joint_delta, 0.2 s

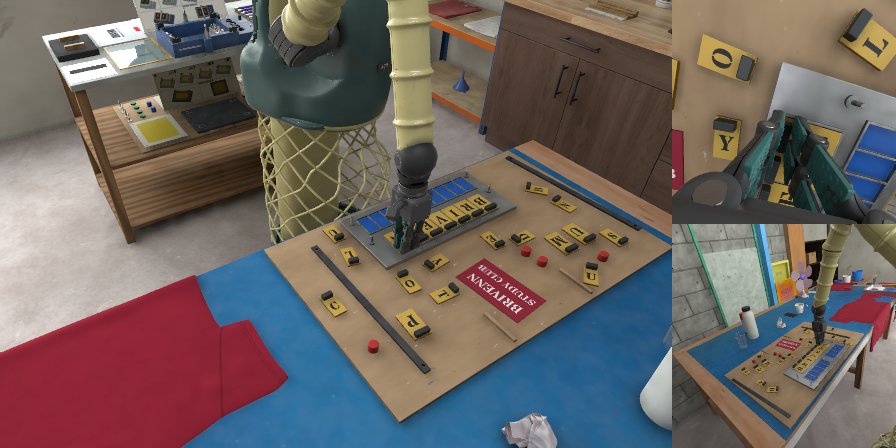R joints 140 11 -18 120 11 -18 76, 591 -420 45, 1 -1 -100, -96 29 -1, 11. Torso joints 604. Base. Camera 1056 -1214 845, -50 58 -64, 76 65 0

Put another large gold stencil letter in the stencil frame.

R498501501500500500500489 B500500500
